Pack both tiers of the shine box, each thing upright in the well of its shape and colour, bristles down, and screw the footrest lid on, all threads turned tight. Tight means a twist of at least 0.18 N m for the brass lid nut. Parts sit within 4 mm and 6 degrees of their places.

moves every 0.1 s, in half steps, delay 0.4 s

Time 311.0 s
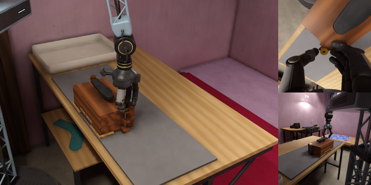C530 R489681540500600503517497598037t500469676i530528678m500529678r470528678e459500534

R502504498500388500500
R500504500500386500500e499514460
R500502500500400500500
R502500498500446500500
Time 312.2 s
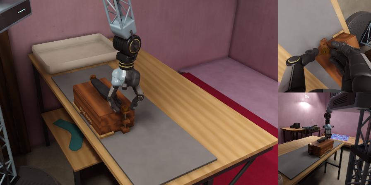C530 R489681540498600500400498508037t500469676i530528678m500529678r470528678e458504516

hold
Rt500503500i500497500m500496500r500497500
Rt500507500i500493500m500493500r500494500
Rt500510500i500490500m500490500r500491500
Rt500502500i500499500m500499500r500499500
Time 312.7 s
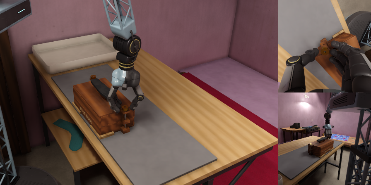C530 R489682540498600500400498508037t500469676i530528678m500529678r470528678e458504516

Rt500504498i500499499m500498498r500499499
Rt500508497i500499499m500495498r500498499
Rt500511495i500495498m500493497r500495498
Rt500510497i500496499r500496499
R498498500500526500500t500510497i500496499m500491498r500496499
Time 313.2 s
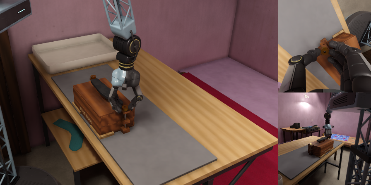C530 R489682540498600500400498508026t500475676i530522678m500524679r470522678e458504516

R498498500500572500500
R496500500500604500500i500498500r500498500
R496500500500614500500t500510497i500498500m500490498r500498500
R496500500500616500500
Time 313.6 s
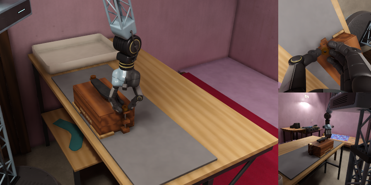C530 R489682540498600500400498508023t500478674i530519676m500524678r470519676e458504516

R496500502500616500500i500498500
R496500502500616502500t500511496m500490497r500499500
R496500502500616502500
R496500504498616500500
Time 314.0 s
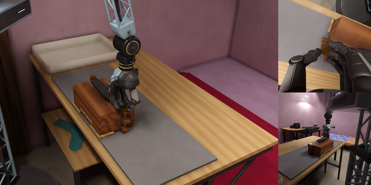C530 R489682540499600502435497576022t500478675i530516676m500523678r470516676e459502523

R496500504498616500500t500512496m500490497r500499500
R496500506500616500500i500499500
R498500504500616500500
R500500504500616500500e501500550
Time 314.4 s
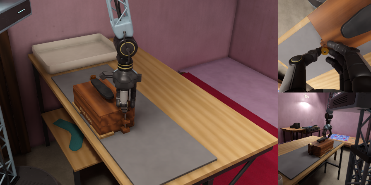C530 R489682540500600503517497598022t500478675i530515676m500523678r470515676e459501530

R500500506498616500500m500489497r500499500
R500500504498624500500
R502500504500620500500
R502500504500616500500i500499500m500488496
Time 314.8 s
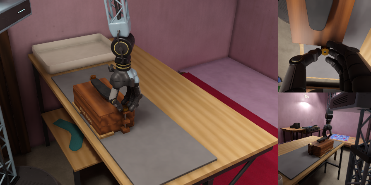C530 R488682540502600502586497550021t500479675i530514676m500523678r470514676e459500539

R502500502500616500500
R502500502498614500500
R500500502498608500500
R500500502498602500500
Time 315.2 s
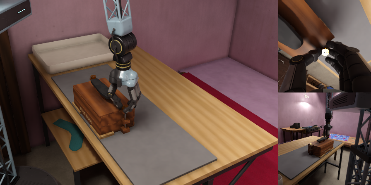C530 R488682540502600500593498465021t500479675i530514676m500523679r470514676e459500549

R500500500500598500500t500509497m500485496r500499500
R500502500500594500500
R500502500500590500500
R500500500498588502500
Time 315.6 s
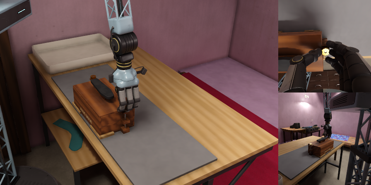C530 R488682540501600498535497406021t500480675i530513676m500524679r470514676e459503563

R498502500498586502500
R498502500498584500500e493526548
R496502498500584500500
R496502500500586500500
